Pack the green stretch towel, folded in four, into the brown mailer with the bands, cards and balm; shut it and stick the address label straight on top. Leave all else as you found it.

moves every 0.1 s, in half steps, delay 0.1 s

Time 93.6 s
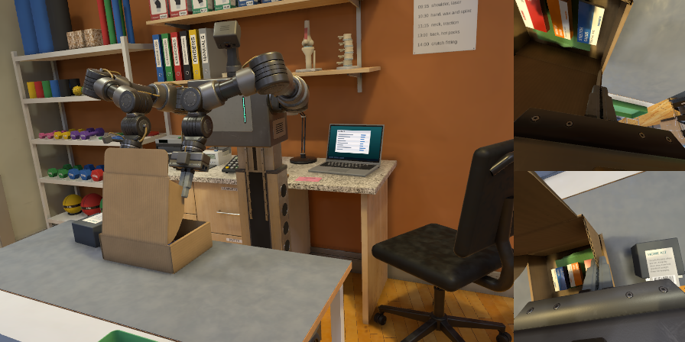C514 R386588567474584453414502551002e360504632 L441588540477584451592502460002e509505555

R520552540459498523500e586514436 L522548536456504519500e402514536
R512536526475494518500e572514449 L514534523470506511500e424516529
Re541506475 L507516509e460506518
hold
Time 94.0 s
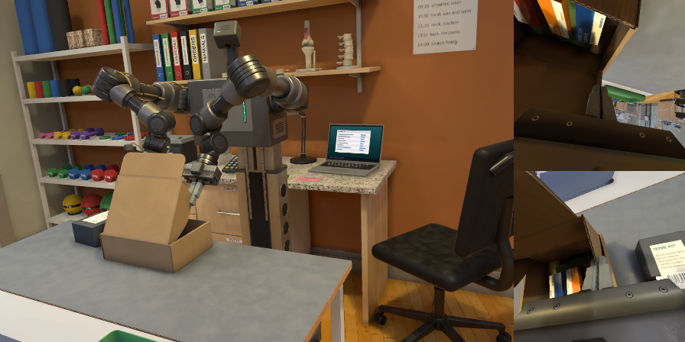C514 R390596574463565433414505551002e373506622 L444596546467565432592504460002e494507561

R500504500
hold
L498500500498500500524
hold
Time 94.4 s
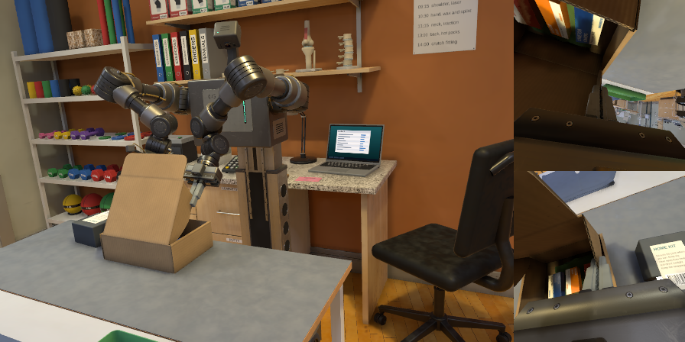C514 R390596574463564433414504551002e374506621 L444596547467565431592504460002e493507561

hold
L502500498500502498500
hold
hold
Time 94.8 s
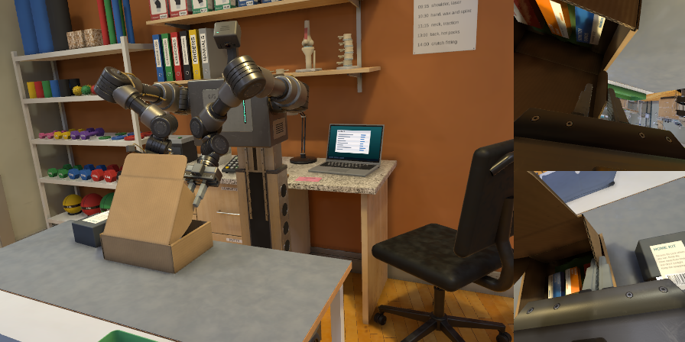C514 R390596574463564433414504551002e375506621 L444596547467564431591504460026e492507561

L508486514e480470519
L523458541498504498500e454420555
L538434549508496501500e475386561
L545424532523480508500
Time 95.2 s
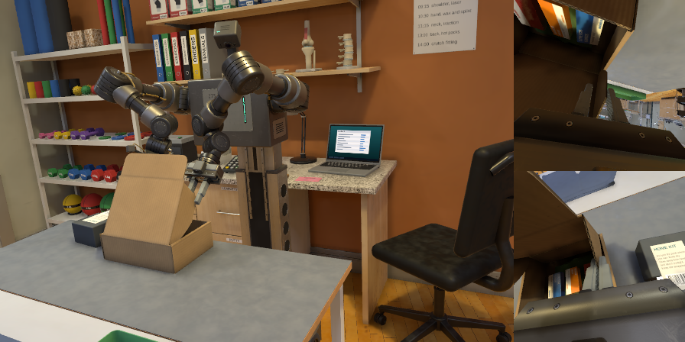C514 R390596574463564433414504551002e375506621 L446594549466565432591504458026e489501565

L546422506538464515500
L544424489547456520500e645434472
L535426488549452523500e635450481
L517428493545448524500
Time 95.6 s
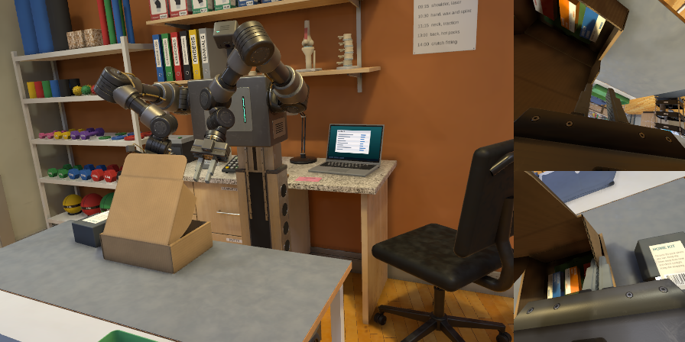C514 R390596574463564433414503551002e375506621 L454579553472575440596518479026e504482567

L498434500541446523500
L479440503537444523500
L467446504533440522500
L456450507529438521500e479470527
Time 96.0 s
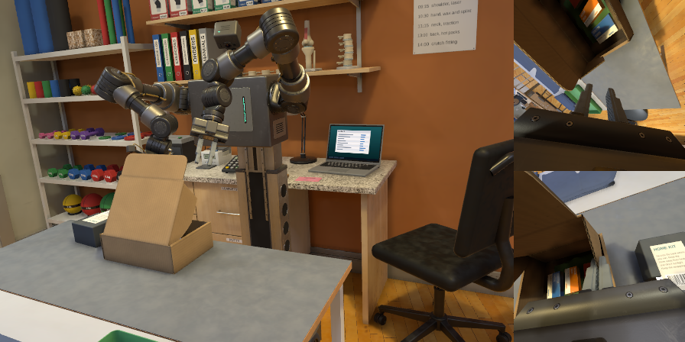C514 R390596574463564433414503551002e375506621 L455566553478586454592534520026e519475567

L447452511527438523500e467472529
L443456514525442521500e463480526
L438462520523446518500
L432470527520454516500
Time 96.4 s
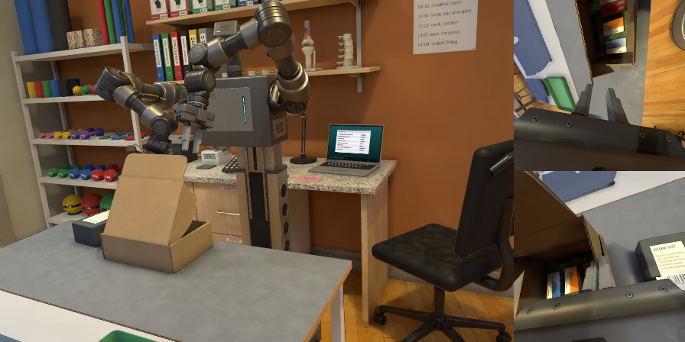C514 R390596574463564433414503551002e375506621 L446556554482591462569539561026e514470572

L423478537516464513500
L414490550511476506500
L412502554508486503500
L415514548504490501500e414512540
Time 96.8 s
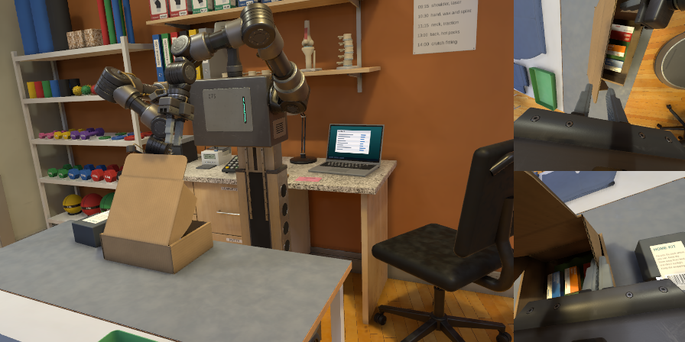C514 R390596574463564433414503551002e375506621 L432552561484593468548536581026e502471576

L432530527502494502500e430520527
L456550498
L480564486506500499500
L497568493513500494500
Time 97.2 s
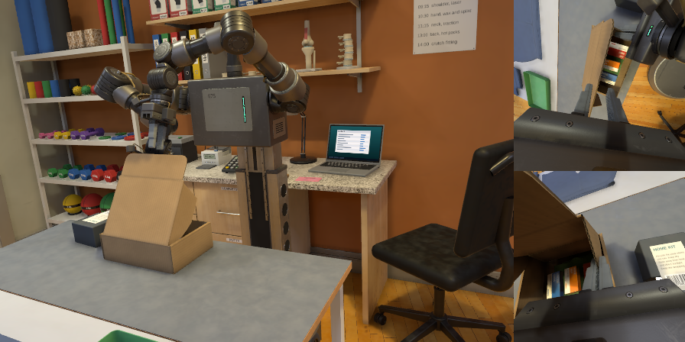C514 R390596574463564433414503551002e375506621 L418557567485594469543534583026e488475581

L510566512522500490500
L517566529527500486500
R500502500500500498500 L514546527525500486500
L505510509516500491500
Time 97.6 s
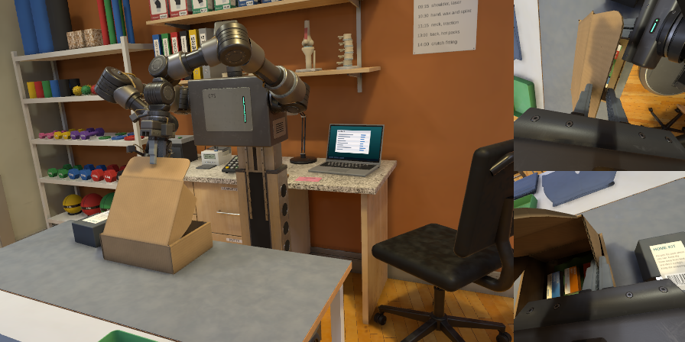C514 R390597574463564433414503551002e375506621 L419569568490598481545521587026e485483577

R500498500502500498522 L497484493
L499484494
hold
L502498500
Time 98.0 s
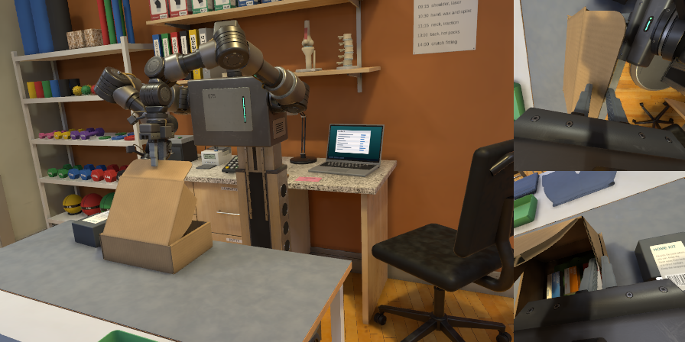C514 R390597574463564433414503551016e375506621 L419569569494599488545514588026e483484577

hold
hold
R509486516500498500500e521472497 L502500502
R522458546502494502500e566420495 L501502504
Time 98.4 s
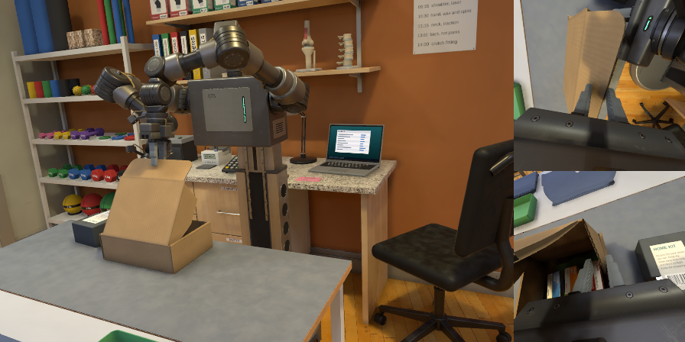C514 R390596574463565433414503551024e375506621 L419569569494599488545514588026e484484577

R511442567501492504500e572400504 L503506507
R478448569e520420524 L507506509
R440468557502498500500 L507506509
R409484543e356500585 L501508508
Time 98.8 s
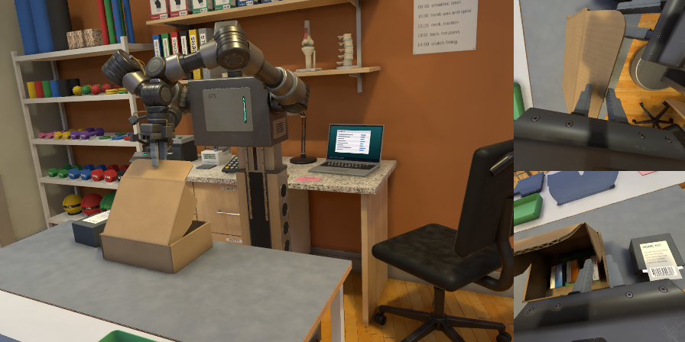C514 R391588584465564432412501547024e384491622 L420570570494599488545514588026e484485577

R407498521505498493496 L499512508
R424510491511494484500 L500514510
R443514466514492476491 L506514513
R456520438518486467500 L510516514
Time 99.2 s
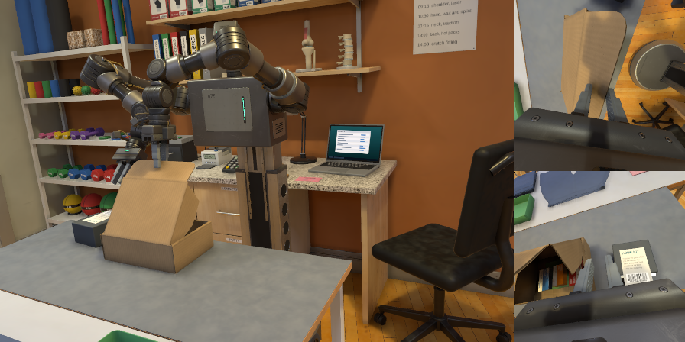C514 R375587589469569434411504546020e353495643 L420572571494599488545514588026e484485576

R462526414521484459495 L511520516e503504496
R462530400522482453500 L511522516
R461530398524480453497e496542485 L510522514
R462530402524480453500e516538456 L510522514
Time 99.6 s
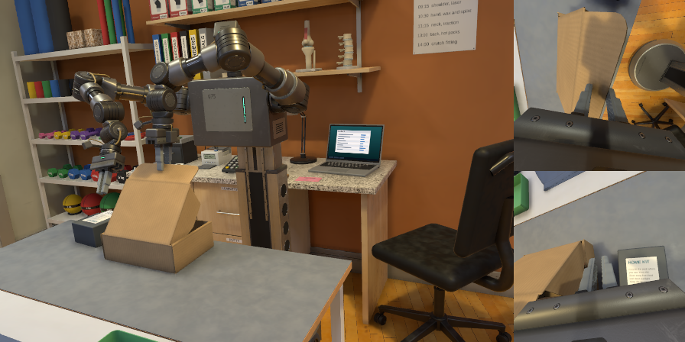C514 R366592574493582443411520540010e337507658 L422575575494599488545514588026e484486575

R467528407522482455495e537538425 L509522516
R472526418521486459500 L508520514
R477520431518488467500 L507516509
R480518442515490472500 L507514509
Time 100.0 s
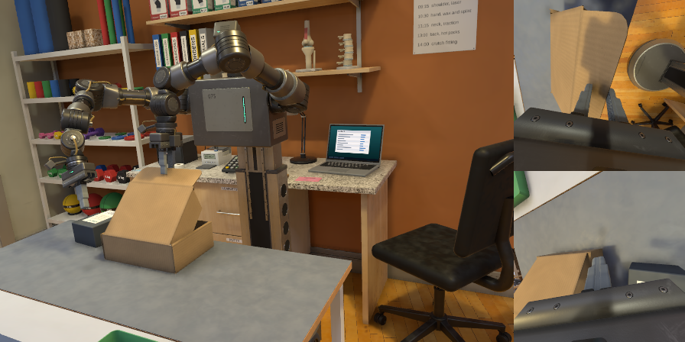C514 R359597557524588458415540535000e343515646 L423579578494599487545514588027e484488574

R483512455510492477500 L505512507
R490504474 L503508505
hold
hold
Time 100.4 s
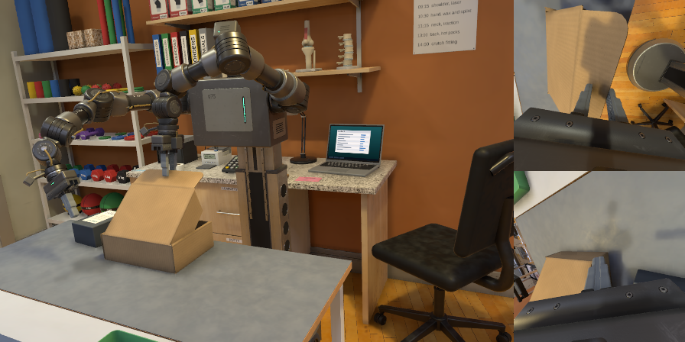C514 R356600548539586467420550533000e355523632 L424580579494599488545514588027e484489574

hold
hold
hold
hold
R500498502
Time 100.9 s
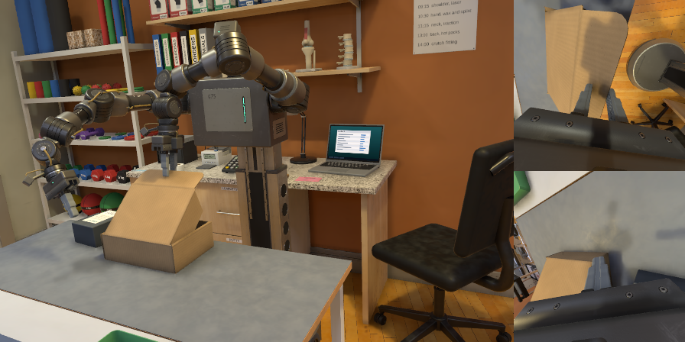C514 R356600548539586466420550533000e355523632 L424581579494599488545514588027e484489574

hold
hold
hold
R531522485503500496500 L502504500
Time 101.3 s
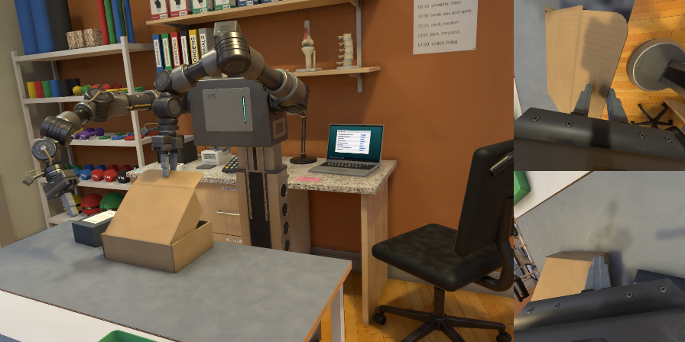C514 R356599548539586466420550533000e354523632 L424581579494599488545514588027e484489574

R560544470504500490500 L502506502
R580558459504498489500 L504508503
R578558459504498489500 L504508503
R577556463504500489500 L504508503
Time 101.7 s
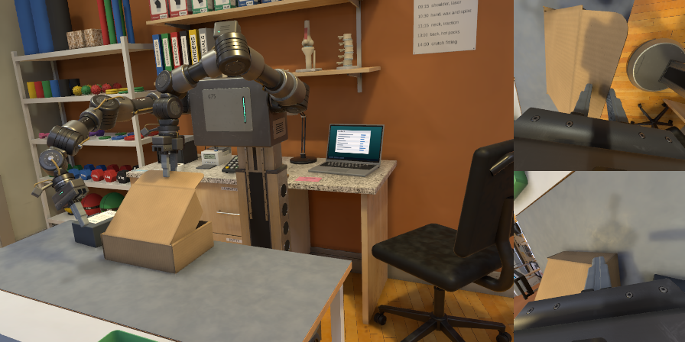C514 R367607543544584469423553534000e360529627 L424581580494599488545514588027e484489574

R573552468502500490500 L502508502500500500500
R565542477501500494500 L502506502
R555532487
R548526494 L500504500498500500500
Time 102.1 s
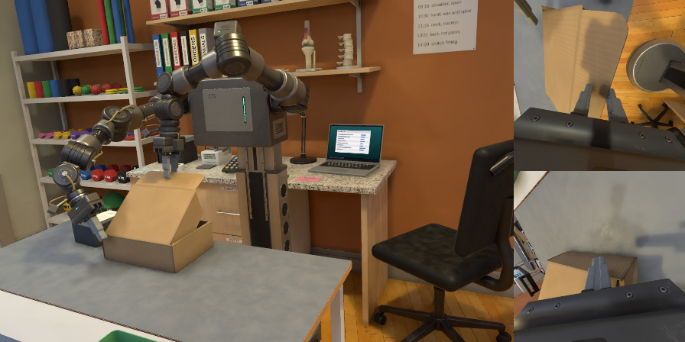C514 R380616537549582470426557535000e372540620 L425582580493599487545514588027e484490573

R541524499 L500506500496500501500
R529514499 L500514498486500508500
L500522498476500512500
L499528494469500517500
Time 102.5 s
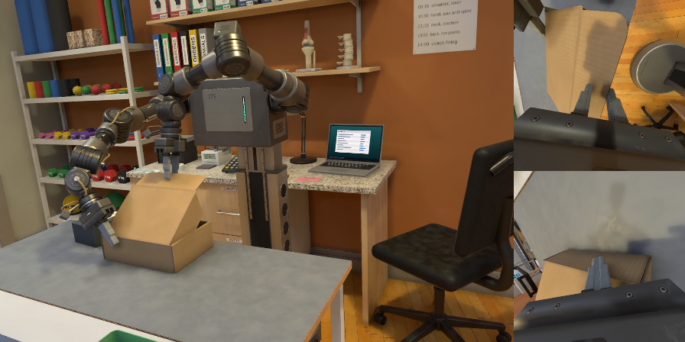C514 R387620537549582470426557535000e373541620 L425584580490598481545521587027e484490574

R500502500 L494532489466500519500
L489536482469500517500
L484544473471500515500e460526520
L480554464480500511500
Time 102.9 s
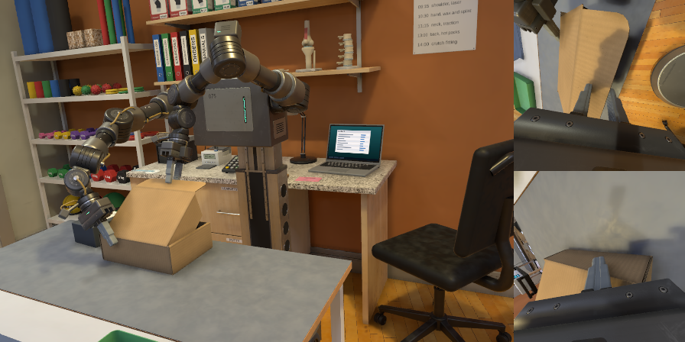C514 R387620537548582469425557534000e373541619 L425589580480590461542544580028e479491576

L475566457
L477576459
L484582473
L496576497
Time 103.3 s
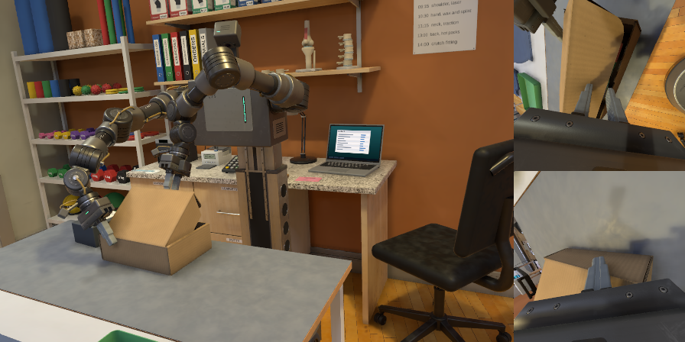C514 R386619537548582469425557535000e373541620 L422600574477586455540551576026e474499577

L504570511
L506568515e490572488
L506564513
L503544507
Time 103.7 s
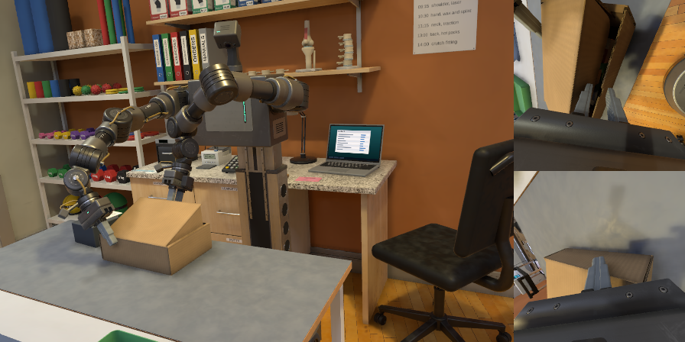C514 R387619537548582469425557535000e373541619 L423613576477587455540550577026e471511575

hold
hold
hold
R483472507 L516484511502500498493
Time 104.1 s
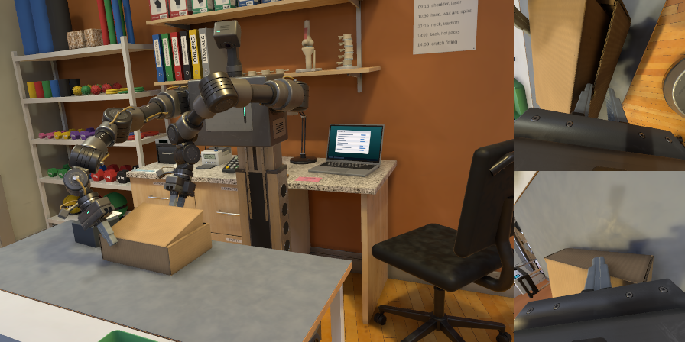C514 R387619537548582470425557535000e373541620 L423617577477587456540550577026e471517574

R457438513500500498500 L535462518507500497482
R441416524500510498500 L548432506511500496500
R450428542500522498510 L547416488513500494485
R470454558498536498509 L538426468517502497500
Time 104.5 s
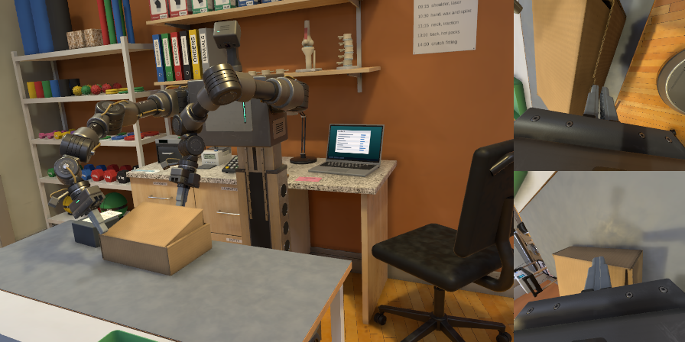C514 R379609540548582468427557538000e367534623 L430608579479589460541545579000e475511572

R484476570498546498500e378506617 L529452458520504499500
R492488582498554498503e391532627 L525470450524504502500
R492488594496564497500e404534632 L527480436530506505500
R493488608496574497511 L529488426535508510500
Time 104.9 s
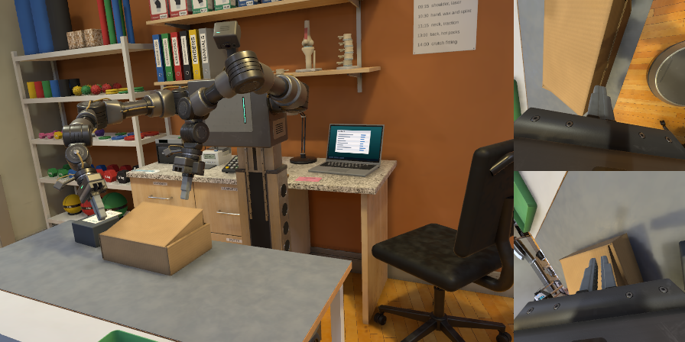C514 R375604554536581454444559558010e344532643 L436599571478594473543534584000e492503563

R496488617495578495500 L529502426535508510500
R496488617495578495506 L523516439529506509500e585534468
R494492619497578495500 L512544464517504505500e542540481
R492494618499576496505 L505562483
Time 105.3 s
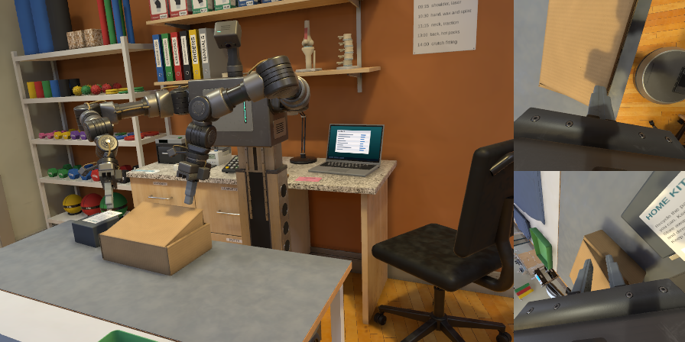C514 R373601576509578438482562576025e331536666 L441600558471596495545518587000e515508553

R494496606499566496500 L500564498
R496496595498560498500e513456462 L500556498
R498498585500556498506e531432428 L500548498
R493502576500552498500e548410401 L500538498
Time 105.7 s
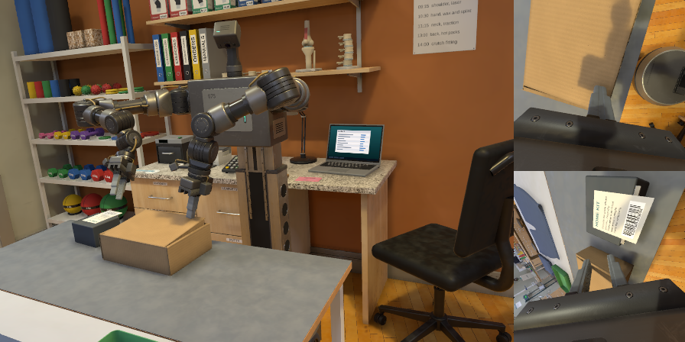C514 R372600596483577438518564575036e330532669 L441611557471596496546517587000e516516551

R491508574500548498500e569404382 L500530498
R479528563502540500500e571424395 L500520500
R467554541502528502500e543472436 L500508500
R466566522504516503500e517508472
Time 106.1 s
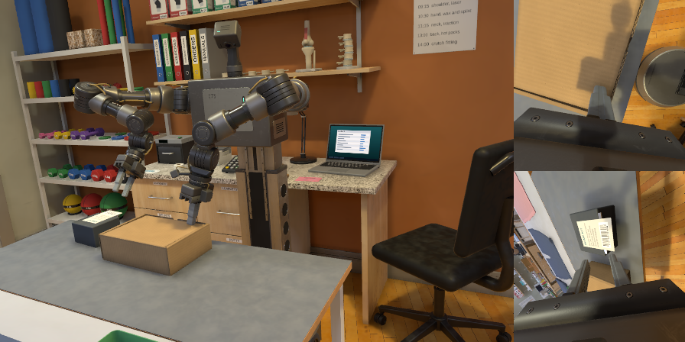C514 R370602609468577444540564565036e340516651 L441615557471596496545517587000e515520551

R476546510e504512490
R491516503502502500500e503500496
R500502500e503498496
Re500500500
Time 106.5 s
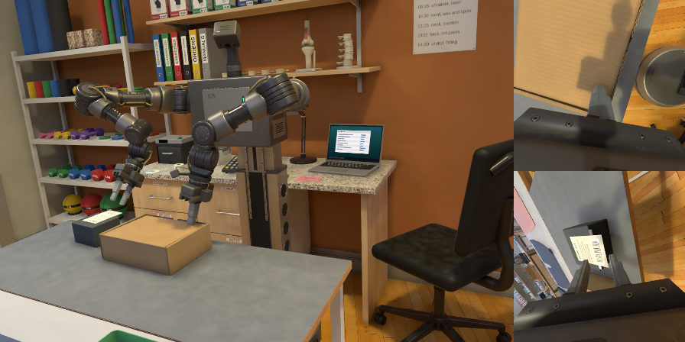C514 R366610611465577446543564564036e342517648 L441616557471596496545517587000e515520551

hold
hold
hold
hold
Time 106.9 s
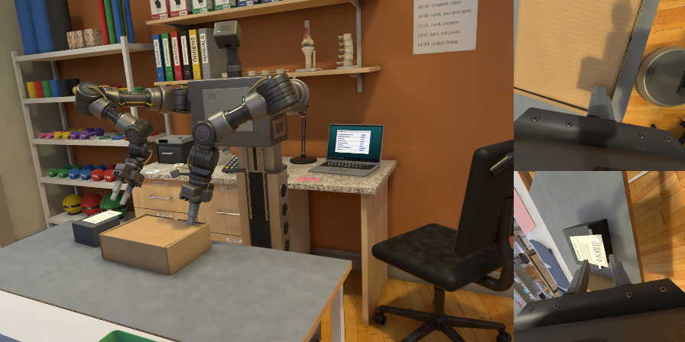C514 R366610612465577447543564564036e342517648 L441615557471596496545518587000e515520551

R489520484493500505500
R479538470486500510500
R475544469488500508500
R480532476493500505500e471556540
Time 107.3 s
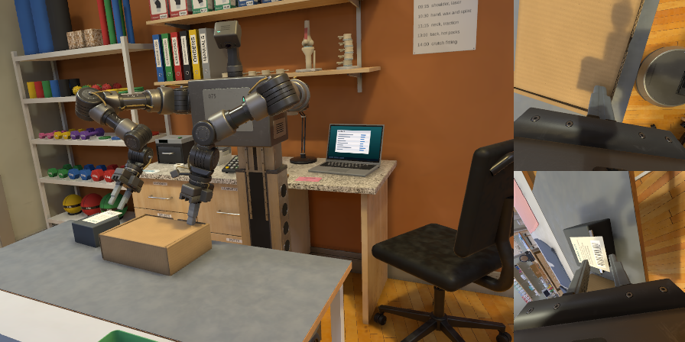C514 R363614608462573443540569561036e341522648 L441615557471596496545518587000e515520551

R488516486
hold
hold
R502500498500500500464
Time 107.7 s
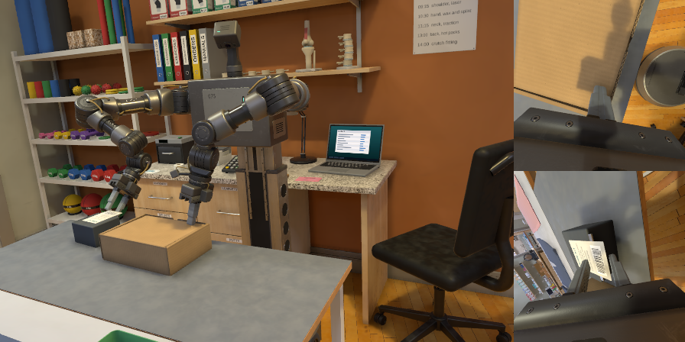C514 R361617606461571442539570559036e337530653 L441615557471596496545518587000e515520551

hold
hold
hold
hold
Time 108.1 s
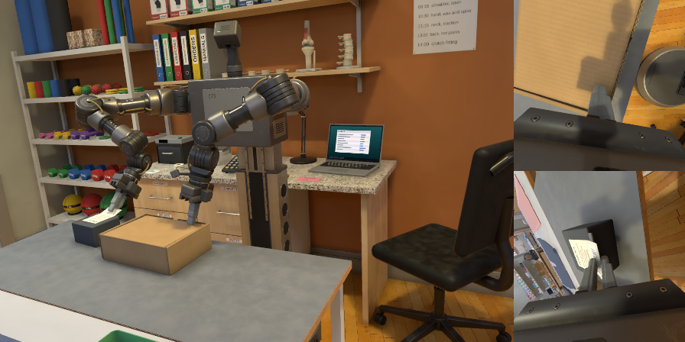C514 R362616606460570441539571558007e338530652 L441615557471596496545518587000e515520551

R501516504505500497500
hold
hold
hold
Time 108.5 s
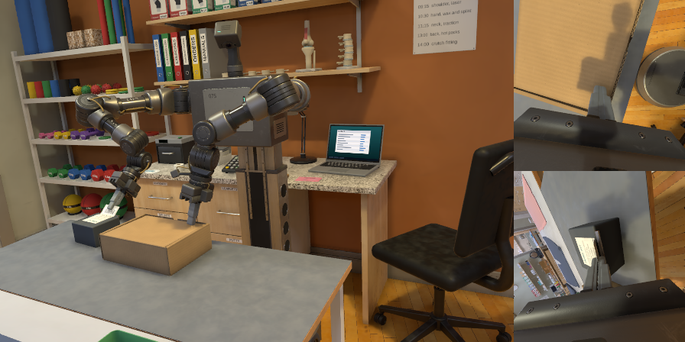C514 R361614605459568439538574556000e338529652 L441615557470595496545518587000e515520551

R500508500
R495496493
R492482486
R487466482
R485458479
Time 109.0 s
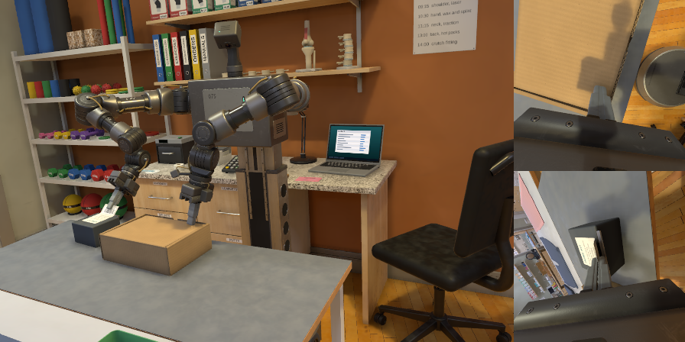C514 R360613604460570441539571559000e337527654 L441615557471596496545518587000e515520551

R486452477
R484450475
R482448473
R482450475
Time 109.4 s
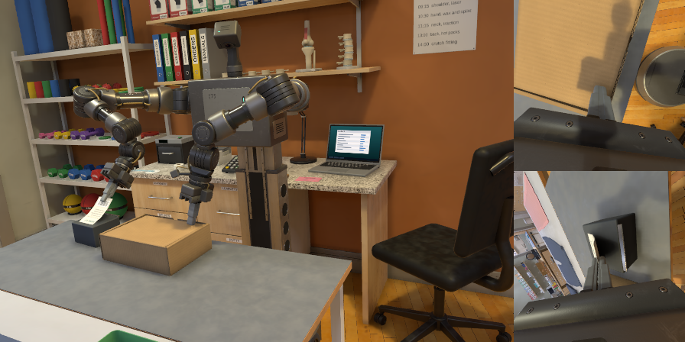C514 R358604600461571441539570559000e335520658 L441615557471596496545517587000e515520551

R482450475e500460514
R482450473
R484454475
R489470484
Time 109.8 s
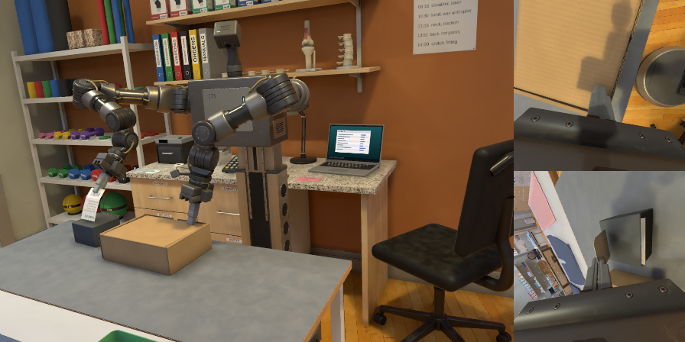C514 R354594595461571442539570559000e335512661 L441615557471596496545517587000e515520551

R493486493
hold
hold
R500502498
